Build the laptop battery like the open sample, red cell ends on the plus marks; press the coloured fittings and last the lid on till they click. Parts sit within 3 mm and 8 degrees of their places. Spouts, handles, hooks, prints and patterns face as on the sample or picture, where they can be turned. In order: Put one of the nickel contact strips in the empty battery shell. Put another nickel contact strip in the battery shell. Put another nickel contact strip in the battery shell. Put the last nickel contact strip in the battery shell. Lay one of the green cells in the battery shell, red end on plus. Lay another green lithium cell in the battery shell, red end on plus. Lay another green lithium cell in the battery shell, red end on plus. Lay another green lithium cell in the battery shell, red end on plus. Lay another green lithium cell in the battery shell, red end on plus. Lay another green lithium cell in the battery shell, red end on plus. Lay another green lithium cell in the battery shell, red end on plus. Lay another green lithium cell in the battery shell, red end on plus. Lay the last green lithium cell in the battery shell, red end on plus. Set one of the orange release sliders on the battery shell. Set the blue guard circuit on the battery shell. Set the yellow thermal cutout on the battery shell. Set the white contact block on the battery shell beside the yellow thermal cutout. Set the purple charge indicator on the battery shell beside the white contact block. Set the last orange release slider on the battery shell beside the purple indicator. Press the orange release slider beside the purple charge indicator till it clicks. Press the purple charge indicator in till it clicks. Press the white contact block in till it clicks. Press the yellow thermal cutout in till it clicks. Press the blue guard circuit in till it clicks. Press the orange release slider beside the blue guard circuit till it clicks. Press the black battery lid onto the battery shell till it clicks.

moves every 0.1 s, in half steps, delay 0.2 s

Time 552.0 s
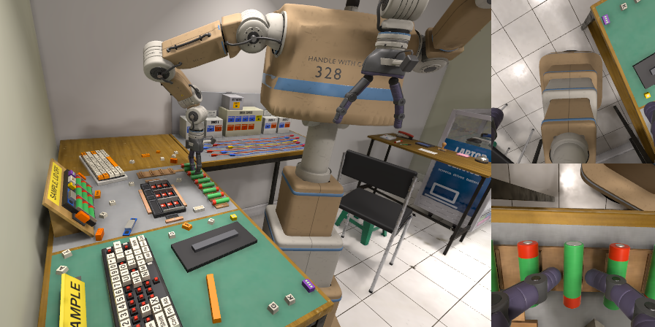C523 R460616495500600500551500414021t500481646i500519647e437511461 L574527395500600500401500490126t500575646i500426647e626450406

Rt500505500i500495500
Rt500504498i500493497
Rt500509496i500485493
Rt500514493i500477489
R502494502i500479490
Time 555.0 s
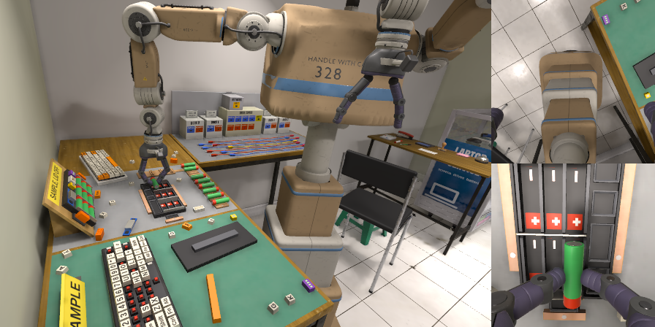C523 R431613458499600500414499450011t500486645i500514646e432487447 L574527395500600500401500490126t500575646i500426647e627450406

R502506504
hold
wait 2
Rt500507498i500489496
Rt500501500i500499500
R500494502t500498500i500502500
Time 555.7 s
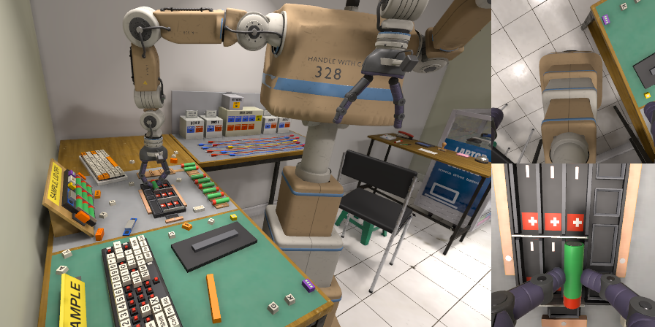C523 R431615458499600500414499450011t500486645i500514646e432489448 L574527395500600500401500490126t500575646i500426647e627450406

Rt500497500i500503500
R502496502t500498499
Ri500502500
Rt500499500
hold
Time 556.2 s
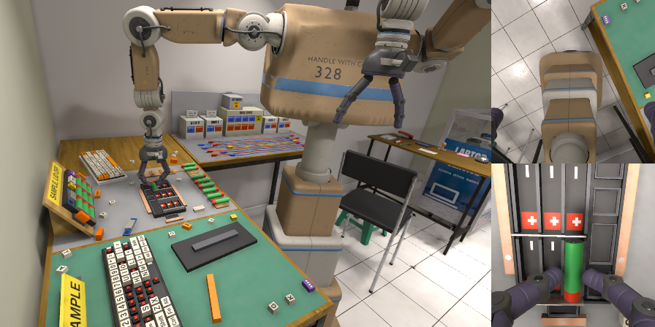C523 R430615458499600500414499450017t500482646i500517647e432489448 L574527395500600500401500490126t500575646i500426647e627450406

R504488502500498500500t500499501i500501500
R506468504500496500500
R523460512500478500500t500499500
R550468528500450500500
R571480539500424500500
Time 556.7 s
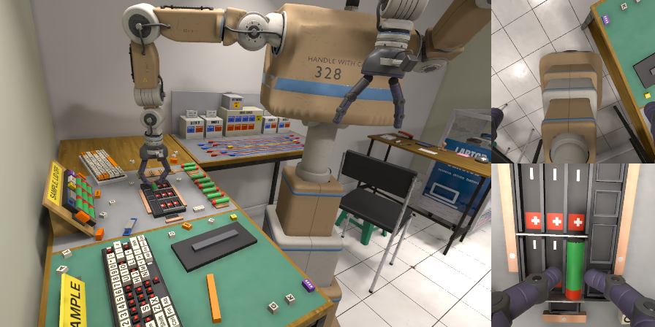C523 R431612458499600500414499448020t500481646i500518647e432486447 L574527395500600500401500490126t500575646i500426647e627450406

R581490542500408500500
R583496542500398500500
R581498542500398500500
R581498542502398498500
R581498542500398500500
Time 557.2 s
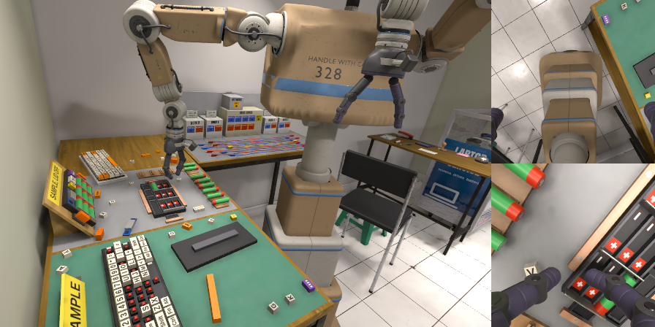C523 R448608467499600500468500405021t500480646i500519647e432487448 L574527395500600500401500490126t500575646i500426647e627450406

R575502538500412500500
R563506533500438500500
R542506523500464500500
R521502512
hold
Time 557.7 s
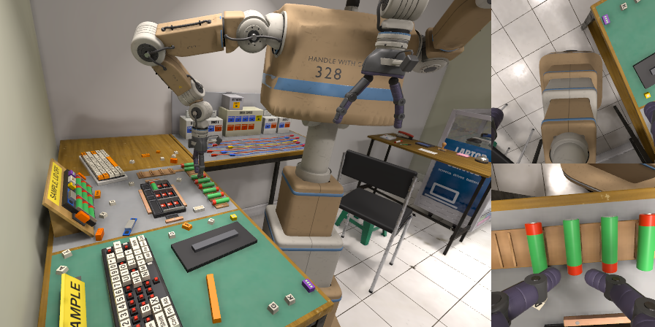C523 R468609477500600500545500411021t500480646i500519647e433501454 L574527395500600500401500490126t500575646i500426647e626450406

hold
hold
R502514500500498500500
R502528500e508522493
R502530502
